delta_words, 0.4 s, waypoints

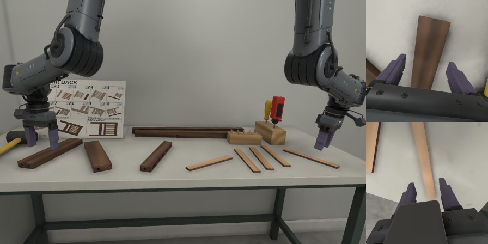R 554 278 793, -9 99 11, 79 0 61, 50. L -499 292 740, 0 100 0, -98 0 20, 84. Base. Camera 349, 1 25 97, 100 -4 0

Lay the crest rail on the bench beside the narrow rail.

R right 0 L right 9 down 26 away 46 tipaway 0 B500500500
